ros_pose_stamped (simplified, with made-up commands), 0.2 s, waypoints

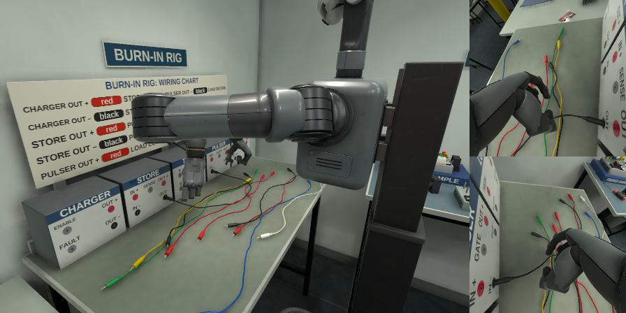R 491 -171 96, 37 15 -92, -57 -74 -35, 13, tips 17 26 107, 26 67 109, 6 43 75, -13 40 66. L 492 144 86, 34 -15 -93, 63 -70 34, 12, tips 17 -26 108, 26 -67 109, 6 -44 75, -13 -40 66. Base. Camera -53 717 495, 49 -80 -33, -85 -52 0
right_pose: {position: {x: 0.4912, y: -0.1713, z: 0.0956}, orientation: {x: -0.921, y: 0.330, z: -0.154, w: 0.136}}
right_gripper: {position: 0.0126}
right_thumb: {thumb_x: 0.0167, thumb_y: 0.0260, thumb_z: 0.1073}
right_index: {index_x: 0.0258, index_y: 0.0668, index_z: 0.1089}
right_middle: {middle_x: 0.0056, middle_y: 0.0435, middle_z: 0.0745}
right_ring: {ring_x: -0.0131, ring_y: 0.0403, ring_z: 0.0665}
left_pose: {position: {x: 0.4921, y: 0.1441, z: 0.0856}, orientation: {x: 0.912, y: 0.363, z: 0.135, w: 0.135}}
left_gripper: {position: 0.0124}
left_thumb: {thumb_x: 0.0172, thumb_y: -0.0264, thumb_z: 0.1078}
left_index: {index_x: 0.0258, index_y: -0.0669, index_z: 0.1092}
left_middle: {middle_x: 0.0056, middle_y: -0.0435, middle_z: 0.0749}
left_ring: {ring_x: -0.0131, ring_y: -0.0401, ring_z: 0.0662}
base: {forward: 0.0000, left: 0.0000, turn_left: 0.000}

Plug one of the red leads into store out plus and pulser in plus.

right_pose: {position: {x: 0.4801, y: -0.1828, z: 0.1062}, orientation: {x: -0.902, y: 0.383, z: -0.164, w: 0.109}}
right_gripper: {position: 0.0134}
right_thumb: {thumb_x: 0.0158, thumb_y: 0.0262, thumb_z: 0.1078}
right_index: {index_x: 0.0264, index_y: 0.0673, index_z: 0.1090}
right_middle: {middle_x: 0.0056, middle_y: 0.0437, middle_z: 0.0742}
right_ring: {ring_x: -0.0133, ring_y: 0.0401, ring_z: 0.0658}
left_pose: {position: {x: 0.4813, y: 0.1484, z: 0.0932}, orientation: {x: 0.881, y: 0.435, z: 0.148, w: 0.110}}
left_gripper: {position: 0.0125}
left_thumb: {thumb_x: 0.0167, thumb_y: -0.0259, thumb_z: 0.1070}
left_index: {index_x: 0.0259, index_y: -0.0668, index_z: 0.1092}
left_middle: {middle_x: 0.0056, middle_y: -0.0436, middle_z: 0.0750}
left_ring: {ring_x: -0.0133, ring_y: -0.0398, ring_z: 0.0661}
